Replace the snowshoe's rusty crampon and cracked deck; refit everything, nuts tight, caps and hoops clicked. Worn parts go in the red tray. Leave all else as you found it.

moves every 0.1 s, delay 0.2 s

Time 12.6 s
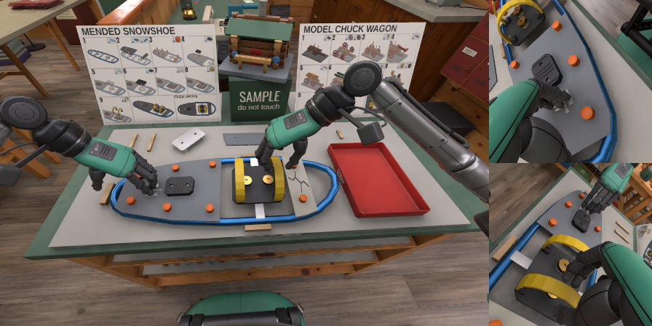C551 R517587319500600500400500495030t515524625i523569625m506569625r490540567l479539559e599568274 L425601312480598501402480494096t515512623i521395625m505400625r487393622l472396602e374562241 E497543

Rt500503499i500499500m500499500 Li500501500m496482499
Rt500506499i500494500m500494500 Lm496481499
Rt500506500i500491500m500491500 Lm496481498
Rt500503500i500496500m500496500 Lm495480498
Rt500503500i500501500m500501500 Lm495480498
Rt500503499i500499500m500499500r500500499 Lm495479497
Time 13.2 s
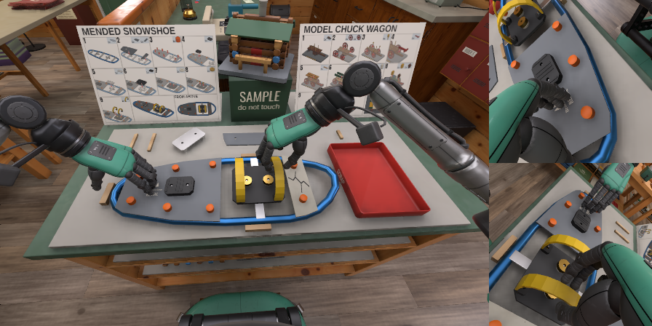C551 R517587319500600500400500495019t515529624i524563625m506563625r490540567l479539559e599569274 L425601312480598501402480494096t515512623i521394624m505399625r487393622l472396602e374562241 E497543

Rt501507498i499495499m500496499r500500497l500501498
Rt501512496i499492498m500492497l500500497 Lm495479497
Rr500500497 Lm495478497
R501501503499501500500t501512497i499493498r500500497l501500498
R503502503r500500497l501501498 Lm494478497
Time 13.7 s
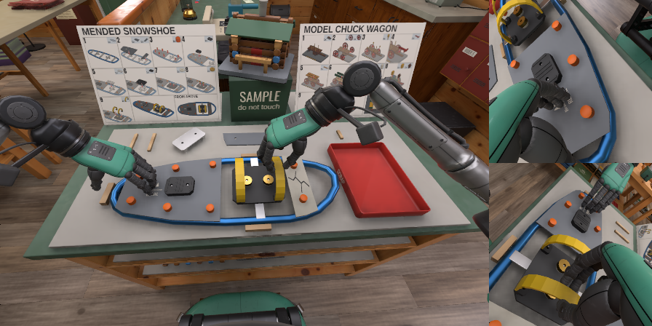C551 R517587319500600500400500495016t515532624i523562625m506562625r490540564l479539557e599569274 L425601312480598501402480494096t515512623i521394624m505398625r487393622l472396602e374562241 E497543

R504502504r500500497l501501498
R504501504m500494498r500500497l500500498 Lm494478496
Lm494477496
R500500503t501513496r500501497l500500498
R498498503
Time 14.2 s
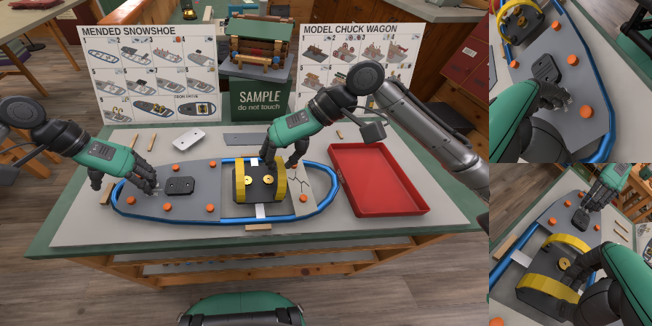C551 R518587320500600500400500496016t515531624i523562625m507562624r491540560l479540554e600568274 L425601312480598501402480494096t515512623i521394624m504398625r487393622l472396602e374562241 E497543

R496497503
R495495503r499501499l500501499
R496493502 Lm494477496
R501488503
R507482505r500501499l500501499
